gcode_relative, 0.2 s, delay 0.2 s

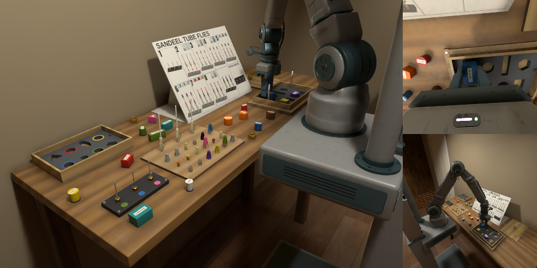R 386 -268 47, 1 0 -100, -3 -100 0, 32. Base. Camera -131 835 480, 54 -71 -46, -80 -60 -3

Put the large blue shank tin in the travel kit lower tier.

G91 G1 X0.0 Y0.0 Z-3.1 A0.0 B0.0 C0.0 S0.2
